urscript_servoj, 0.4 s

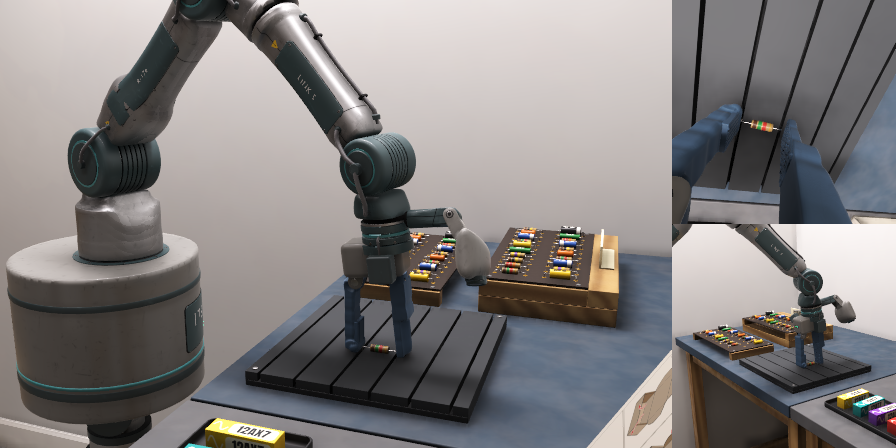R joints 41 40 95 4 38 69, 504 -393 15, 12 -5 -99, 91 -38 13, 52. Torso joints 161. Camera 392 -1283 394, 3 97 -23, 100 -3 -1
servoj([0.7090, 0.7017, 1.6617, 0.0656, 0.6572, 1.2104])
rq_move(108)
set_torso([0.161])

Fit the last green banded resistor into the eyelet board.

servoj([0.7091, 0.7002, 1.6742, 0.0657, 0.6355, 1.2092])
rq_move(132)
